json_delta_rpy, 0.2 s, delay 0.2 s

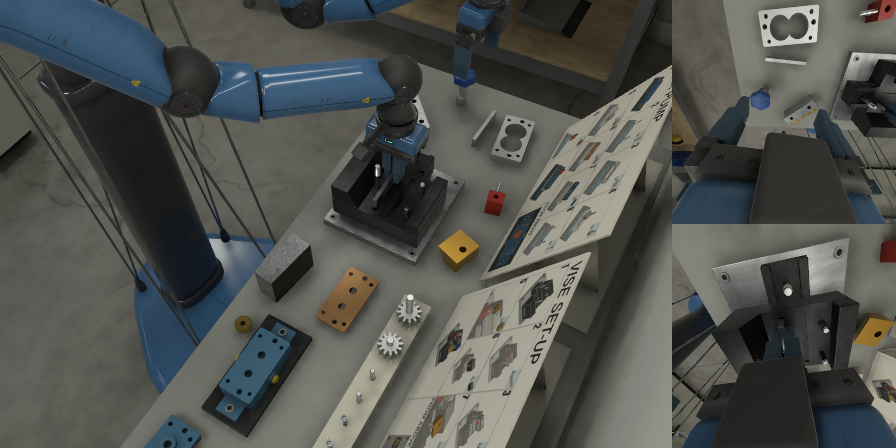R 418 223 87, -1 0 -100, 99 15 -1, 7. L 419 473 184, 0 0 -100, 0 -100 0, 94. Base. Camera 838 -377 973, -40 41 -82, 77 63 -6

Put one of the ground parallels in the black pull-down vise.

{"right": {"position": {"x": -0.1, "y": -0.1, "z": -4.8}, "grip": 0.00}}
